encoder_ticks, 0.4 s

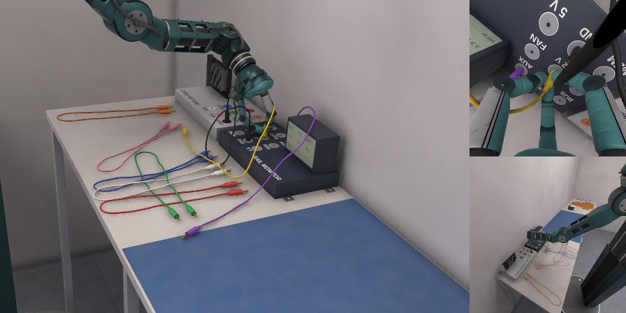R joints 17 36 45 -59 -76 -70, 553 -287 69, 16 -34 -93, 35 90 -27, 7, tips 0 -10 151, 13 7 151, -10 6 151. Torso joints 779. Base. Camera -589 -1072 677, 71 54 -45, 63 -77 6
2247,2459,2565,1381,1179,1247,7,0,-10,151,13,7,151,-10,6,151,779,0,0,2048

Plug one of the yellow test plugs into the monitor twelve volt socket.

2248,2478,2495,1370,1205,1290,0,0,3,144,-4,-3,141,8,-4,139,779,0,0,2048
